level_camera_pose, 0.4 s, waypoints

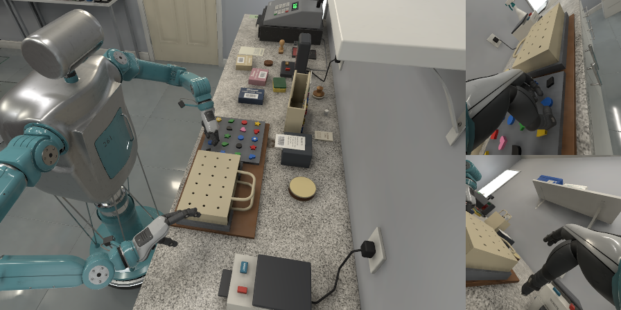R -132 705 408, 65 63 41, 52 -77 37, 96, tips 15 -12 123, 21 106 124, 4 106 125. L -89 827 879, 1 100 0, -47 1 88, 16, tips 17 -25 107, 17 -69 108, 6 -43 74. Base. Camera 859, 0 72 70, 100 0 0
R467676352565563541552423537096t500500500i500500500m500500500 L478707470501600500453501588016t500500500i500500500m500500500 B500500500

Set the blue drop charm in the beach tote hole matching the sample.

L478711470500600500453500588017t499499499
